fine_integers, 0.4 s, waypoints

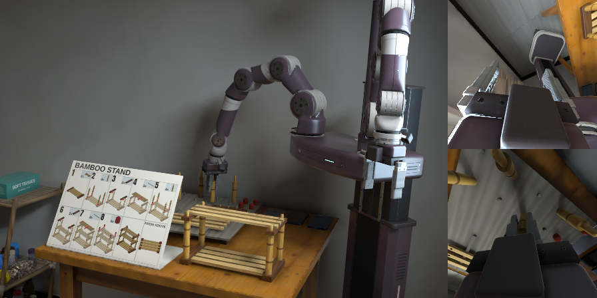R 238 -576 95, 0 -21 -98, -100 -1 0, 19. L 193 352 333, 1 1 -100, 1 -100 -1, 94. Base. Camera 1201 1410 695, -44 -87 -19, -89 44 5
23808,-57634,9513,21207,-20974,2194,1895,19329,35203,33266,-31336,-129,-94,9400,0,0,0

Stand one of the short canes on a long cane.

25490,-54688,14189,22086,-20162,2385,0,19296,35257,33262,-31340,-128,-100,9400,-14,2,2
